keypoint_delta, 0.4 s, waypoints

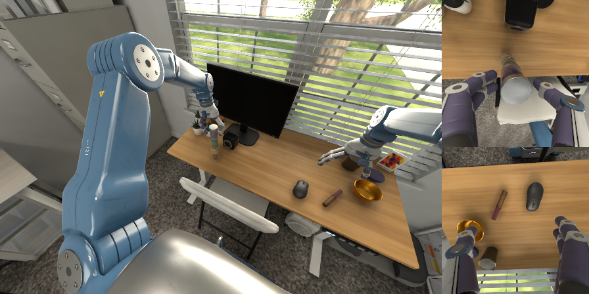R 473 498 327, 0 100 0, -88 0 47, 126, tips 0 -75 146, 12 74 147, -12 74 147. L -40 496 541, 15 98 -9, 87 -17 -46, 60, tips 0 39 146, 12 -38 147, -12 -38 147. Camera 714, -1 75 66, 100 1 0

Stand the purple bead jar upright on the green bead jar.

R500500500500500500500500500 L500442500497501502504499498t500500500i500500500m500500500
